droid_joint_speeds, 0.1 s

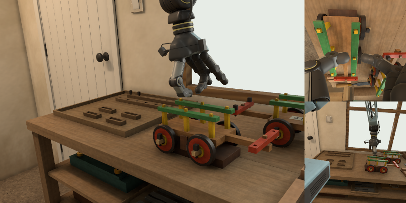R joints 29 44 6 95 -18 36 -16, 720 -333 979, 5 -14 -99, 99 10 3, 24, tips 0 -25 158, 30 125 157, 0 22 161, -30 123 158. Torso joints 603. Camera 123 -890 1181, 60 76 -26, 77 -63 -6

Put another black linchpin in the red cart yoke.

[-0.01, -0.07, 0.01, -0.02, 0.02, 0.08, -0.01, 0.84, 0.000, 0.000, 0.000, 0.000, 0.000, 0.000, 0.000, 0.000, 0.000, 0.000, 0.000, 0.000, 0.000]
